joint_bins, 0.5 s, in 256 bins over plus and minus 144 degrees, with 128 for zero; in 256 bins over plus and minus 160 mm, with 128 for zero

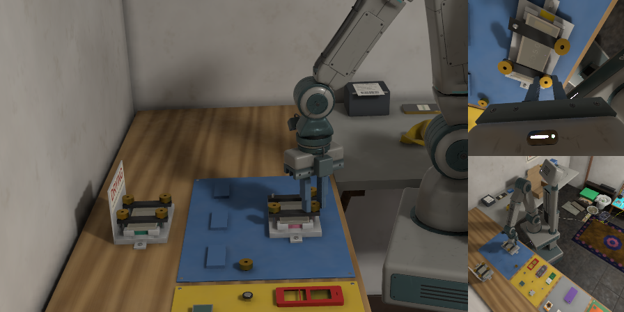R joints -13 2 9 143 -1 35 68, 324 107 857, 0 0 -100, -71 -71 0, 24. Torso joints 416. Camera 40 1336 1484, 32 -87 -38, -94 -33 -5

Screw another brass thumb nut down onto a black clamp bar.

126 128 126 128 128 128 183 33 128
